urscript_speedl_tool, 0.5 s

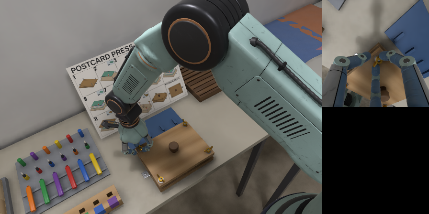R -137 708 446, 1 100 -1, 67 0 74, 22, tips 0 -19 147, 16 8 147, -17 11 147. Base. Camera 1559, -6 75 66, 100 8 0

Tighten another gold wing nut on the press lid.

speedl(in_tool([0.007, 0.001, 0.000, 0.00, 0.00, 0.74]), a=5)
rq_move(210)
set_thumb([0.000, 0.000, 0.000])
set_index([-0.002, 0.002, -0.002])
set_middle([0.000, -0.002, -0.002])
set_base([0.000, 0.000, 0.000])
